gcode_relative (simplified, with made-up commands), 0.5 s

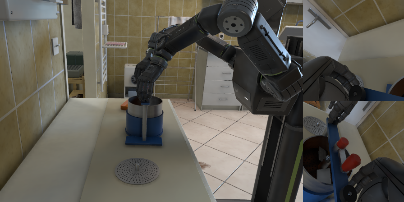R 537 -61 998, 0 0 -100, 66 75 0, 24, tips 13 22 104, 17 59 106, 3 57 104, -11 54 102, -23 55 92. L 537 138 998, -1 0 -100, -66 -75 1, 25, tips 10 -21 104, 18 -59 106, 3 -58 105, -10 -53 102, -23 -54 92. Base. Camera 538 997 1275, -3 -95 -32, -100 1 4

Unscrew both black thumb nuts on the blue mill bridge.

T1 G91 G1 X-0.8 Y1.0 Z0.5 A-0.3 B0.2 C-52.1 S32.6
T1 M100 (thumb) 0.5 -3.6 0.0
T1 M100 (index) -0.2 2.7 0.1
T1 M100 (middle) 0.0 3.6 0.8
T1 M100 (ring) 0.0 7.5 0.0
T1 M100 (little) -0.1 8.3 0.0
T2 G91 G1 X-0.7 Y0.2 Z0.1 A-0.4 B0.1 C-52.5 S33.5
T2 M100 (thumb) 0.9 6.7 0.4
T2 M100 (index) 0.0 -3.4 0.0
T2 M100 (middle) -0.1 -4.0 0.1
T2 M100 (ring) 0.0 -8.2 0.0
T2 M100 (little) 0.0 -9.5 0.0
